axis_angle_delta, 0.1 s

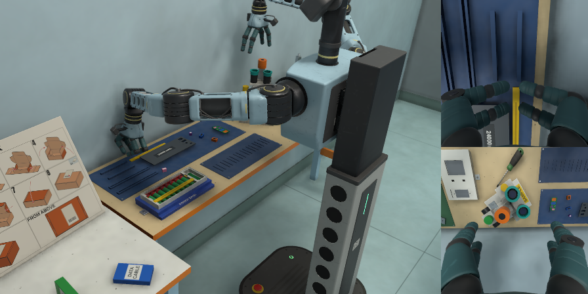R 512 -257 317, 0 0 -100, 0 100 0, 112, tips 19 -66 131, 19 66 131, -19 66 131, -19 -66 131. L 587 364 26, -1 19 -98, 100 0 -1, 11, tips 18 14 109, 19 -14 109, -19 -14 109, -19 14 109. Base. Camera -564 1216 901, 56 -66 -51, -75 -66 3

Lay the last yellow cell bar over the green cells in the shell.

right position: -0.1 0.0 0.0; rotation: 0.99 0.03 0.13 0.1
left position: 0.3 0.0 -0.9; rotation: 0.57 -0.82 -0.07 0.8; gripper: 1.1; thumb: 0.0 0.0 0.0; index: 0.0 0.0 0.0; middle: 0.0 0.0 0.0; ring: 0.0 0.0 0.0
base: 0.0 0.0 0.0
